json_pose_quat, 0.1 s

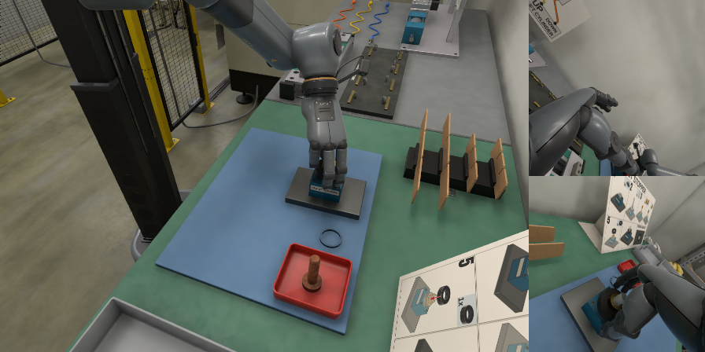R 508 -376 948, 0 0 -100, 14 -99 0, 69, tips 17 4 124, 27 89 125, 6 90 124, -13 40 65. L 424 214 1154, 4 -99 16, -100 -4 0, 96, tips 17 13 122, 29 -106 124, 6 -107 125, -18 -107 121. Base. Camera 445 -858 1379, -9 72 -69, 99 10 -3
{"right": {"position": [0.508, -0.376, 0.948], "rotation": [0.000, -0.998, -0.069, -0.002], "gripper": 0.069, "thumb": [0.017, 0.004, 0.124], "index": [0.027, 0.089, 0.125], "middle": [0.006, 0.090, 0.124], "ring": [-0.013, 0.040, 0.065]}, "left": {"position": [0.424, 0.214, 1.154], "rotation": [0.529, 0.466, -0.448, 0.550], "gripper": 0.096, "thumb": [0.017, 0.013, 0.122], "index": [0.029, -0.106, 0.124], "middle": [0.006, -0.107, 0.125], "ring": [-0.018, -0.107, 0.121]}, "base": [0.000, 0.000, 0.000]}

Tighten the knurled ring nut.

{"right": {"position": [0.510, -0.376, 0.974], "rotation": [0.000, -0.998, -0.069, -0.005], "index": [0.028, 0.089, 0.125], "ring": [-0.013, 0.040, 0.066]}, "base": [0.000, 0.000, -0.001]}
